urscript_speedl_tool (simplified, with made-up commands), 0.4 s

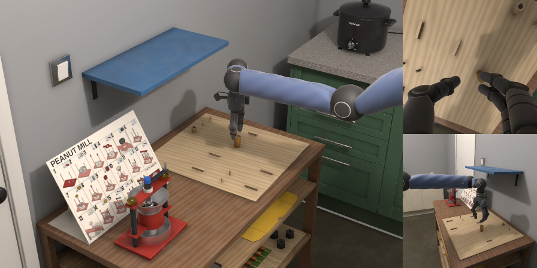R 118 1225 2110, -2 100 1, 18 0 98, 39, tips 0 -32 177, 15 30 178, -15 30 178. Base. Camera 2129, -1 51 86, 100 1 0

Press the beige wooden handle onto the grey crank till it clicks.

speedl(in_tool([-0.016, 0.071, 0.039, 0.05, -0.06, 0.26]), a=5)
rq_move(189)
set_thumb([0.000, 0.000, 0.000])
set_index([0.000, 0.000, 0.000])
set_middle([0.000, 0.000, 0.000])
set_base([0.000, 0.000, 0.000])
